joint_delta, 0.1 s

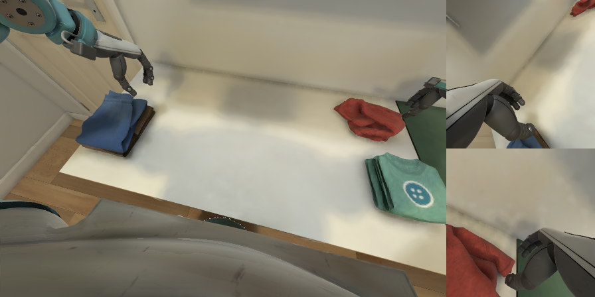R joints 97 58 -93 60 67 -48 40, 667 -542 64, 4 -3 -100, 89 -46 5, 49, tips 15 15 124, 21 79 126, 4 79 125. L joints 114 79 -89 126 81 -72 35, 469 309 172, -9 3 -100, -96 26 9, 42, tips 15 -19 124, 21 -75 125, 4 -76 125. Torso joints 200. Base. Head 12 62. Camera 178 13 453, 46 10 -88, 21 -98 0

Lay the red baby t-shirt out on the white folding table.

R495498500497494507504501t500500500i500500500m500500500 L500500500500500500500499t499500500i500500500m500500500 B500500500
